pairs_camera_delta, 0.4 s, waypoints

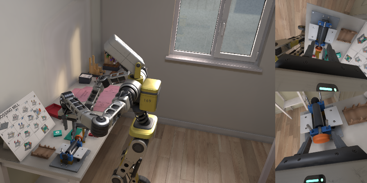R -387 306 1581, -22 90 -39, -97 -15 19, 68. L -395 218 1416, -6 89 45, -97 -16 18, 40. Base. Camera 1072, 6 -90 -44

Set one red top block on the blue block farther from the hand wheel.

R: position x=+13 y=-45 z=+27 rotation rx=+0.5 ry=+0.5 rz=+0.3 | L: position x=+0 y=+0 z=+0 | base forward=+0 left=+0 turn_left=+0.0
